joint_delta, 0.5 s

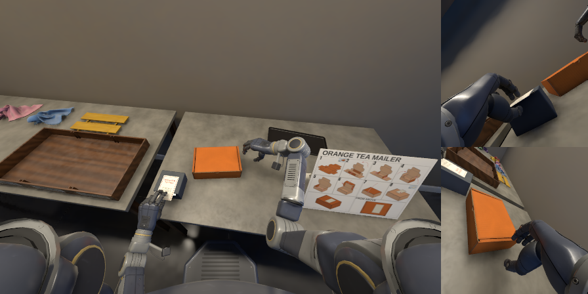R joints -4 22 23 82 42 -85 -70, 531 -150 920, 16 22 -96, 56 78 27, 47, tips 15 16 124, 20 77 126, 4 78 126, -13 79 122, -28 80 109. L joints 15 -35 16 85 -40 61 38, 337 252 878, 86 -11 -50, -50 7 -87, 20, tips 15 -30 125, 24 -64 126, 6 -65 125, -10 -40 66, -21 -39 59. Torso joints 670. Base. Head 0 52. Camera 108 0 1525, 62 0 -78, 0 -100 0

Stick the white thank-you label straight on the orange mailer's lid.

R500500500500500500500501t500500500i500500500r500500500l500500500 L500500500500500500500482t500491500i500511500m500510500r500500500l500499500 B500500500
